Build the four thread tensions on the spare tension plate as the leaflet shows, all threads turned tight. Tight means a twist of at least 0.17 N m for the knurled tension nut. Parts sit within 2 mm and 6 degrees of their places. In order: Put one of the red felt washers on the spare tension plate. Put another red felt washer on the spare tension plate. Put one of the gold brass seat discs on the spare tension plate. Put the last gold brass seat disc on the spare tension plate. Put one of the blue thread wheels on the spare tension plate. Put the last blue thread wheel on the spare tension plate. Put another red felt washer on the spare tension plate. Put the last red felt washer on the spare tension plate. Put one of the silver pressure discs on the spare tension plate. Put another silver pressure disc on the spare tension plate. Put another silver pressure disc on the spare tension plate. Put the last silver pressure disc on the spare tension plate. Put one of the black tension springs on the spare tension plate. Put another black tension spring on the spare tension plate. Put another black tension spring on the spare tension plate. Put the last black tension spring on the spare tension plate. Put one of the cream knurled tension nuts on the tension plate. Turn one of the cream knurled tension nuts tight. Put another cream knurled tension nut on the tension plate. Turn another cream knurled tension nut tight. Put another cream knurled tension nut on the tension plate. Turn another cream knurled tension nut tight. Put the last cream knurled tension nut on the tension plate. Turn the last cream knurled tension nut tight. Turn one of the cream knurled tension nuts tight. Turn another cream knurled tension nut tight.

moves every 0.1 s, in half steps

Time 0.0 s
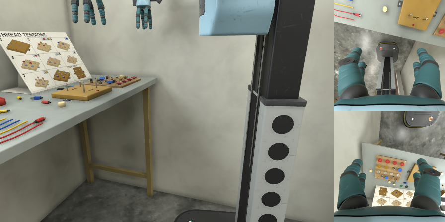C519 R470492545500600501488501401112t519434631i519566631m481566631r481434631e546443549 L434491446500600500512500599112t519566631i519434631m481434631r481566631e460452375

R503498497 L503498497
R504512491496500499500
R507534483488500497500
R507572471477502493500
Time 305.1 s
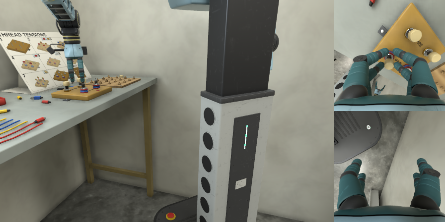C519 R586641507492598520501480598112t519434631i519566631m481566631r481434631e594512486 L407543473500600500463500593009t518515630i519490628m481481631r481518630e424461404

L505500493500462500500t500511502i500483503m500493501r500508501
L510500491500428500500t500509501i500486502m500493501r500508501
L517500490500394500500m500494500
L522498494499372502500i500496500m500497500r500503500
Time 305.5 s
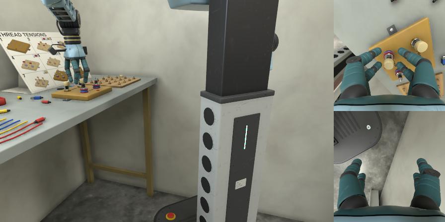C519 R586641507492598520501480598112t519434631i519566631m481566631r481434631e594512486 L408543471500600500425500566034t518526631i519475631m481474631r481525631e427464402

L522498498500366500500m500499500
L520498504500364500500e519534497
L516498508500364500500e519536501
L513498511500362500500
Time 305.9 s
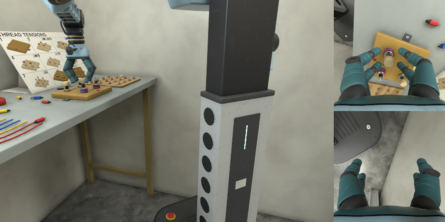C519 R586641507492598520501480598112t519434631i519566631m481566631r481434631e594512486 L411543472500600500401500489035t518526631i519474631m481474631r481526631e431470400

L510500513500362500500
L504500512500362500500
L500500511500364500500
L496500509500364500500
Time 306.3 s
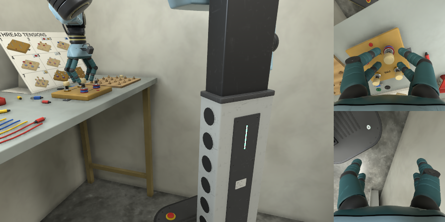C519 R586641507492598520501480598112t519434631i519566631m481566631r481434631e594512486 L412543474500600500442500419035t518526631i519474631m481474631r481526631e435479402

L494500504500364500500
L494500500500362500500
L493498497500362500500
L494498493500362500500
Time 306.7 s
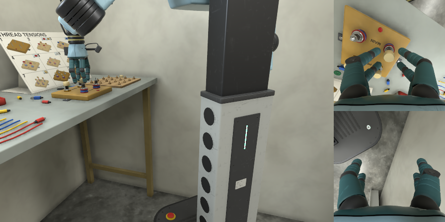C519 R586641507492598520501480598112t519434631i519566631m481566631r481434631e594512486 L410543474501600500522500402035t518526631i519474631m481474631r481526631e442489405

L495498490499364502500
L500500485499364502500
L504500484499364502500
L511500483499362502500
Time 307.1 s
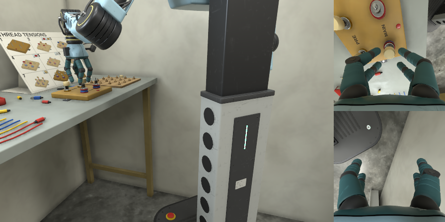C519 R586641507492598520501480598112t519434631i519566631m481566631r481434631e594512486 L410543472501600500587500451035t518526631i519474631m481474631r481526631e451498409

L516500487499362502500
L519500490499364502500
L520498497500364500500
L523500502500364500500
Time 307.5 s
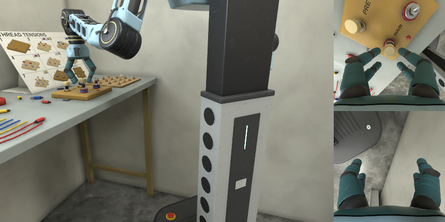C519 R586641507492598520501480598112t519434631i519566631m481566631r481434631e594512486 L413543470500600501595499532035t518526631i519474631m481474631r481526631e463506416

L522500511500364500500
L518500514497364501500
L514498519497364501500
L511498521497362501500
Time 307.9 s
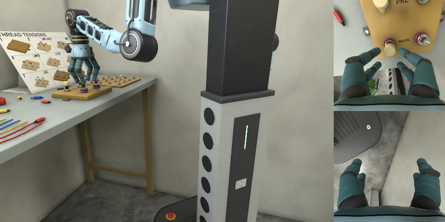C519 R586641507492598520501480598112t519434631i519566631m481566631r481434631e594512486 L416543472500600500540499592036t518526631i519474631m481474631r481526631e475511430

L506498522500362500500
L502500522500364500500e537502592
L496500520497372501500e527496584
L496500516497410501500
